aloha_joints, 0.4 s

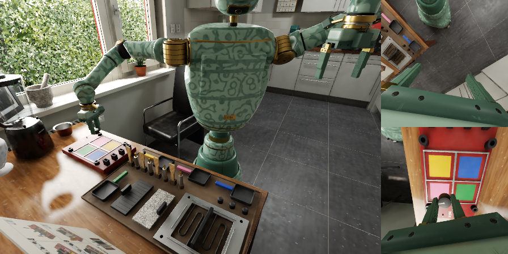R joints 94 131 -119 95 -110 69 -125, 53 -662 112, 0 0 -100, 94 -35 0, 29. L joints 141 49 -111 110 159 -114 94, 404 232 454, 0 0 -100, 0 100 0, 110. Torso joints 356. Base. Camera 925 -272 595, -87 9 -49, 11 99 0
[2.464, 0.853, -1.944, 1.919, 2.779, -1.997, 1.649, 1.00, 1.636, 2.292, -2.080, 1.662, -1.925, 1.211, -2.180, 0.26, 0.356, 0.000, 0.000, 0.000]

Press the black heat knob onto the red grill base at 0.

[2.468, 0.852, -1.945, 1.917, 2.784, -2.001, 1.650, 1.00, 1.805, 2.208, -2.225, 1.173, -1.750, 1.206, -2.427, 0.00, 0.354, 0.000, 0.000, 0.000]
